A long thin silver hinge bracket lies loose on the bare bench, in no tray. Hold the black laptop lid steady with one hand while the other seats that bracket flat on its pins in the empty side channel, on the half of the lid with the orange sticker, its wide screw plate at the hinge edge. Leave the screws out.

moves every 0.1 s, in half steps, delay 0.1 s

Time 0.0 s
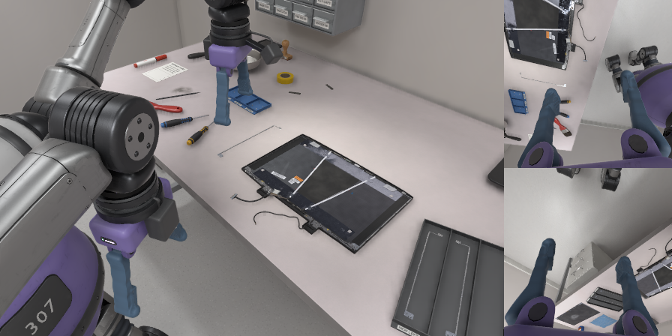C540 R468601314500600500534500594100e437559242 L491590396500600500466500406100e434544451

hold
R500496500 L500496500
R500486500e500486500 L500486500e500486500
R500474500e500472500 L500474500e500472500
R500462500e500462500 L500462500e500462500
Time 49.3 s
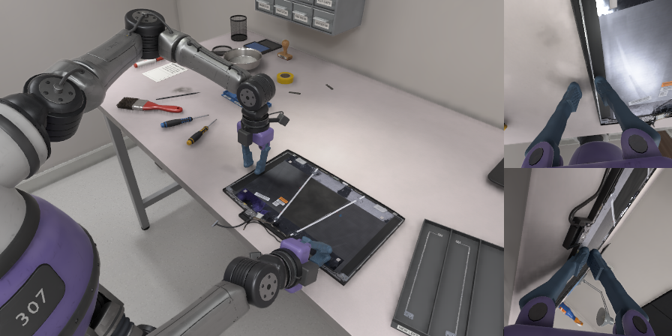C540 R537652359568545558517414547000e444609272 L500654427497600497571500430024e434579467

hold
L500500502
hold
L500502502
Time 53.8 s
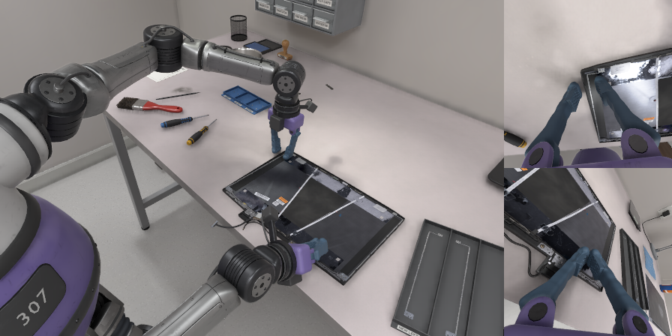C540 R534648360568546558574454450000e437624275 L520654442496600496573500431024e445587463

R500500500553534543540e500500498 L500504500
R500500500544528536540e500500500 L500502500500498500500
R500500500524516521540
R500502500507506507540
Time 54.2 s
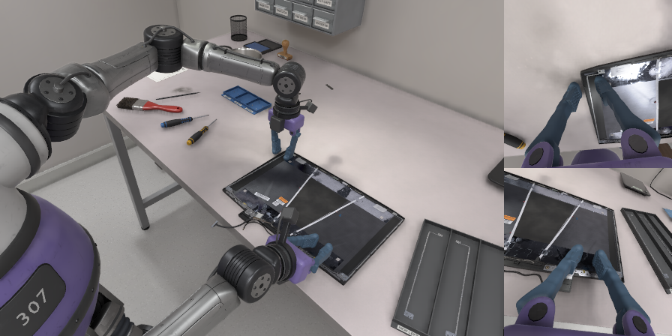C540 R534648360568545558566498425032e437624274 L520654442496600496573500432024e445587463

R500504500502502502526e502498498
R500508500500500500500e505492495
R502512500
R500514500
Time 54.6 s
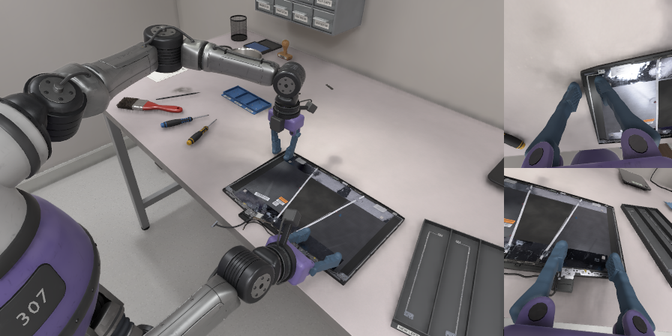C540 R534650360568546558565500424066e438624274 L520654442496600496573500432024e445587463

R500512500
R500510500
R500510502
R500510500
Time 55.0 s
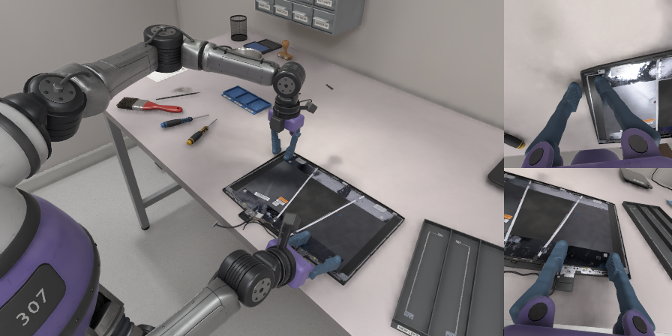C540 R534652360568545558565500424066e437624275 L520654442496600496573500432024e445587463

hold
R500510500
hold
hold
L502502502
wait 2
L504502502
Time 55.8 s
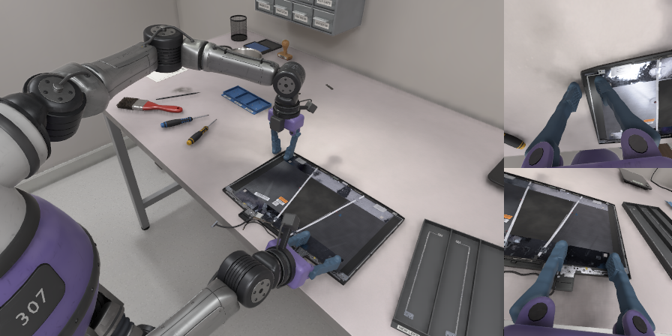C540 R534652360568545558565500424066e437624275 L520654442496600496573500432024e445587463

hold
hold
L504502500
hold
